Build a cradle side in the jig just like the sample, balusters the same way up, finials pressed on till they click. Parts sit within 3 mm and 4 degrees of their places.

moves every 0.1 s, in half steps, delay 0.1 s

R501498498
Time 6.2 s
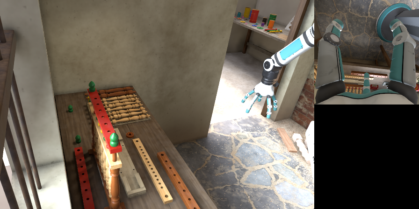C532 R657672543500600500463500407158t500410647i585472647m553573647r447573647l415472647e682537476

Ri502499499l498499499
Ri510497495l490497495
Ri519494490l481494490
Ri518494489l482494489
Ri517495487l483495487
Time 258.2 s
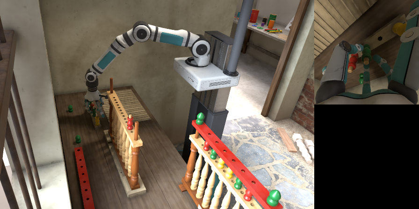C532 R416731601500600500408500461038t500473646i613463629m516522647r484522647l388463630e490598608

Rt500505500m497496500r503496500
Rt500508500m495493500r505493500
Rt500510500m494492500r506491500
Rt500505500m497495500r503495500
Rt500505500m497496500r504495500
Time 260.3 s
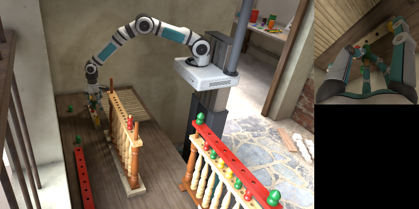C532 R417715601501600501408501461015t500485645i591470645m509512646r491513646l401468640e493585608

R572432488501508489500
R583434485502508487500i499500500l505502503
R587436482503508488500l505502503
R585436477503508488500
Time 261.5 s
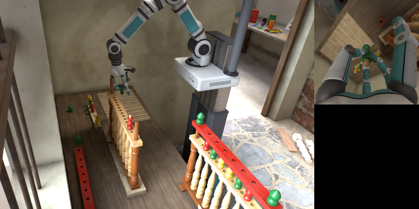C532 R465673580515599506405516472015t500485645i589471645m509512646r491513646l411471645e528543600

R548450419501492503500
R542452414500490504500
R537456409498490504500m485483486
R533462405498490504500
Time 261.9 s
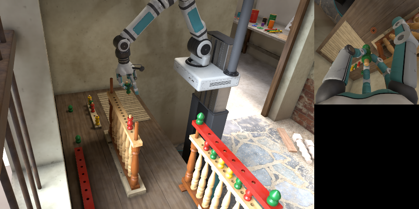C532 R475662562512599509407514466015t500485645i589471645m509512646r491513646l411471645e539538595

R526468401497490505500
R521470401497490507500
R519474400496492505500
R516478399496494505500
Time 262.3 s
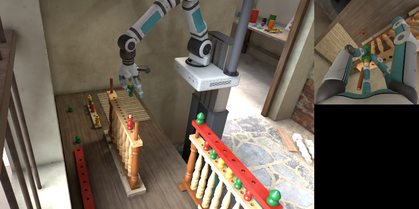C532 R481655541507599509409510459015t500486645i589471645m509512646r490513646l411471645e543538589

R510482398495496506500
R508482397495498506500
R503484397495500506500
R502488396495502506500
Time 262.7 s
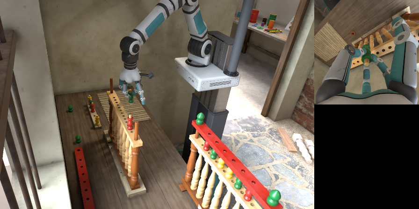C532 R483651518502600506410505456015t500486645i589471645m509512646r490513646l411471645e543541580

R497490396493504505500
R494492402493506505500
R495502424494506504500
R496514449494506504500
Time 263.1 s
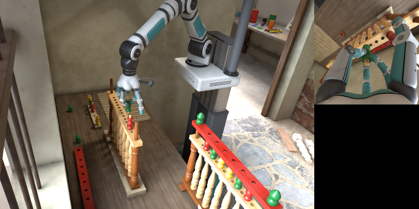C532 R482649495498600503409500459015t500486645i589471645m509512646r490513646l411471645e541549569

R498520477
R500518496
R501510503
Rt500521486m484484485r515481484
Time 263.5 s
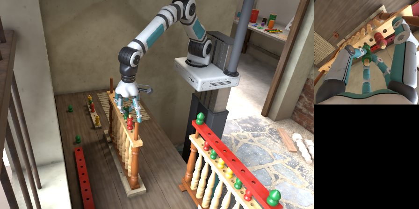C532 R481653487497600501408497461015t500486645i589471645m509512646r490513646l411471645e539554564

hold
hold
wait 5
R502496505
hold
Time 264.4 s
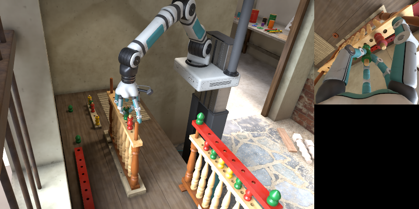C532 R481654487497600501408497461014t500485645i589471645m509513646r490513646l411471645e539554564

R500498504
hold
hold
R504500506
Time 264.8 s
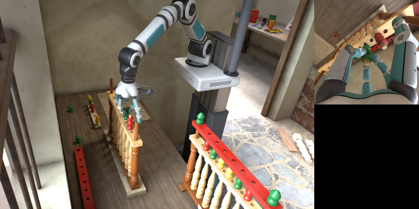C532 R481654487497600501408497461014t500485645i589471645m509513646r490513646l411471645e539554564

R505502509
R503504508
R502506505
R502510505
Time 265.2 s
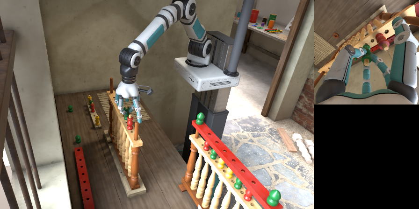C532 R481655488497600501408497461014t500485645i589471645m509513646r490513646l411471645e539553564

R501510503
R501510503
R501508503
R503506504
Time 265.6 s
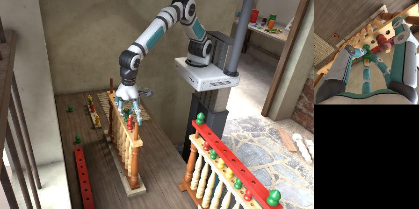C532 R481657488497600501408497461014t500485645i589471645m509513646r490513646l411471645e539554564

R503506504
hold
R500500504
hold
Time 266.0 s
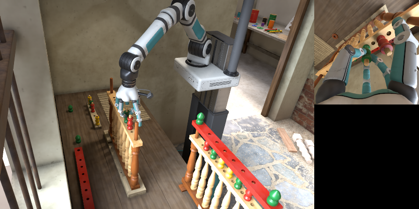C532 R481659488497600501408497461014t500485645i589471645m509513646r490513646l411471645e538555563

hold
hold
Rr516481483
R501498503
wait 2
Rt500516490m488487490r512485488
Rt500506497m496495497r504495496
Rt500499500m500501500r500501500
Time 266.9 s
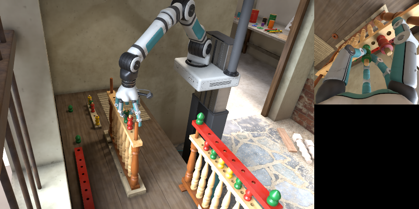C532 R481659488497600501408497461015t500485645i589471645m509513646r490513646l411471645e538555563

hold
Rm500501500r500500499
Rt500500499r500500499
Rt500498499m501502499r499502499
Rt500492500i508498496m505506499r496506500l492497496
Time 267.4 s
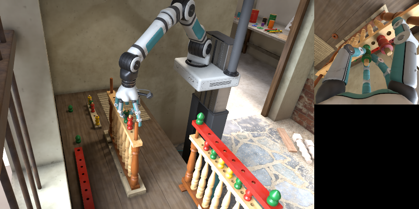C532 R481659488497600501408497461019t500483645i589471645m510514646r489515646l411471645e538555563

R503498504t500489501i513496493m506508500r495508501l487496492
Rt500493501i513496492m504506501r496506501l484495489
Rt500497501i513496491m502503501r498503501l486495489
Ri511497492l489496492
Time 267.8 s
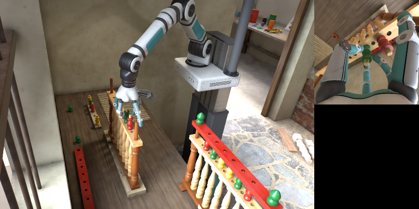C532 R481659488497600501408497461036t500473646i600467639m515521646r484521646l399467639e538555563

Ri508497494
Ri505498496l496499497
hold
R501496503l499500499
R501488503i501500499
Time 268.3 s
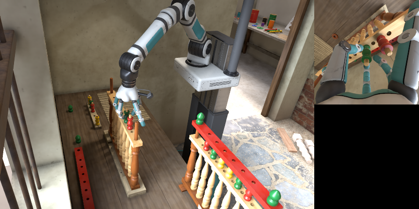C532 R481659488497600501408497461038t500473646i612464630m515522646r484522647l387463629e538555563

R503478504
R503460504l498499498
R500446504499502502500i502499498l497499497
R485444517499504502500
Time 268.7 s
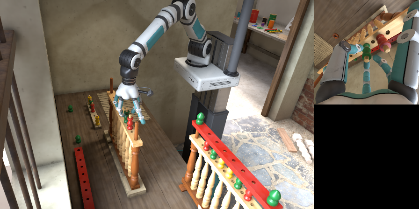C532 R481655488497600501408497461038t500473646i611464631m515522646r484522647l389464631e539553564

R466450533498506504500l499500499
R444462551496510503500l499500498
R429474563496512503500
R419484570496512505500l497499497
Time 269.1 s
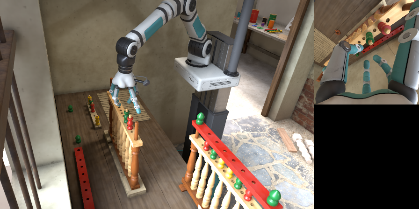C532 R474645494495600499406495466038t500473646i613463629m516522646r484522647l389464631e539549570

R419490572496510505500
R421496575498510504500
R423500576498510504500
R423508576497510505500l498499498
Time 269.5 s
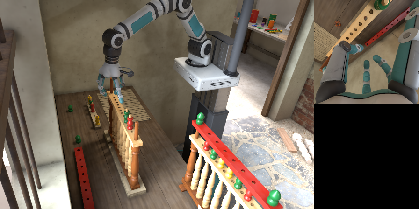C532 R457643509492600497404492474038t500473646i613463629m515522646r484522647l388464630e534548576

R424512579497508505500
R428520580498506504500
R430524580498506504500
R433532579500504504500
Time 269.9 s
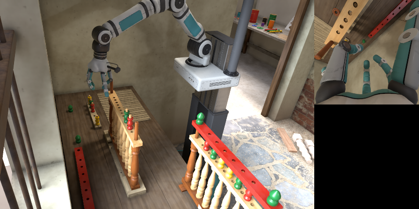C532 R440646526489599496403489480038t500473646i613463629m516522646r484522647l387463629e527550582

R435536579500504504500
R439544579
R445548578501500503500l501500500
R450558576
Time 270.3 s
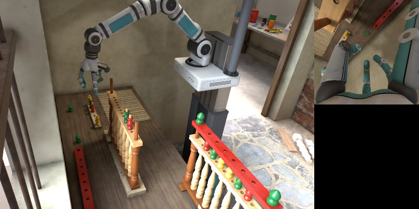C532 R426654542487599496402487482038t500473646i613463629m516522646r484522647l387463629e519554587

R455564574501498503500l499500499
R464572574502496501500l498500498
R473576569503494499500
R485582564503492499500l496499496
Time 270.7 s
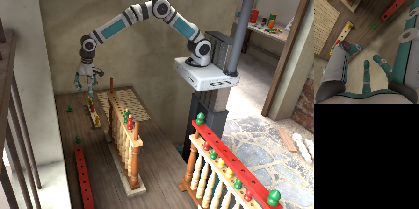C532 R416668558487599497403486481038t500473646i613463629m516522646r484522647l390464632e510561592

R494588559504492497500l498499498
R508592553503490495500
R518596545503488493500l496499496
R531594537503488493500l496499496
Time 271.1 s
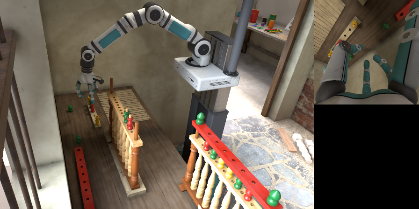C532 R414688571490599498404490474038t500473646i613463629m516522646r484522647l390464632e503570595

R541592529503488493500
R543580521502488492500
R542566514502490492500
R531544509501494494500
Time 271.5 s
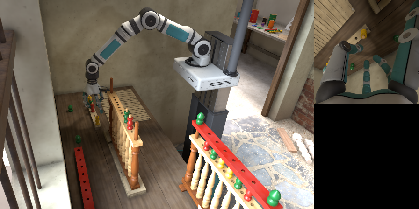C532 R422708577496600499406496465038t500473646i613463629m516522646r484522647l389464631e499577596

R522526504502496496500
R512510503501498498500
hold
hold
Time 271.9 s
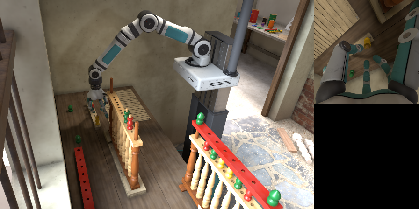C532 R427715578500600500408500461038t500473646i613463629m516522646r484522647l389464631e498580595

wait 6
R502498501
hold
hold
R501512498
R499526497
R499536497
